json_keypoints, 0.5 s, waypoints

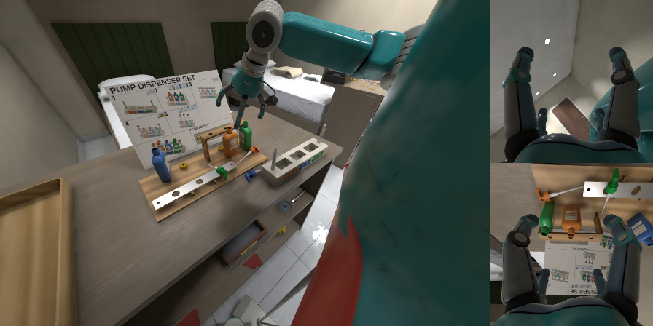R 438 -434 1005, 40 -9 -91, 77 57 28, 117, tips 0 -66 124, 65 0 124, 0 65 124, -65 0 124. L 229 105 1492, -71 -41 57, -59 79 -17, 126, tips 0 73 123, 73 0 123, 0 -73 123, -73 0 123. Base. Head -52 41. Camera 128 -66 1211, 46 -59 -66, -78 -62 0
{"right": {"points": [389.7, -423.2, 1114.4, 385.2, -473.4, 985.7, 491.1, -395.0, 1024.7], "thumb": [0.0, -65.5, 123.7], "index": [65.3, 0.0, 123.9], "middle": [0.0, 65.3, 123.8], "ring": [-65.3, 0.0, 123.9]}, "left": {"points": [314.2, 154.1, 1423.4, 185.5, 162.5, 1478.9, 271.7, 47.4, 1504.3], "thumb": [0.0, 72.7, 123.1], "index": [72.8, 0.0, 123.1], "middle": [0.0, -72.8, 123.1], "ring": [-72.8, 0.0, 123.1]}, "base": [0.0, 0.0, 0.000], "head": [-0.902, 0.722]}

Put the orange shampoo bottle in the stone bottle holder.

{"right": {"points": [442.0, -463.1, 1076.7, 471.5, -492.4, 952.8, 510.8, -401.7, 984.1], "thumb": [0.0, -51.8, 122.9], "index": [43.4, 0.0, 123.0], "middle": [0.0, 43.4, 123.0], "ring": [-43.4, 0.0, 123.0]}, "left": {"points": [314.1, 154.0, 1423.5, 185.2, 162.3, 1478.8, 271.6, 47.3, 1504.4]}, "base": [0.0, 0.0, 0.001], "head": [-0.900, 0.721]}
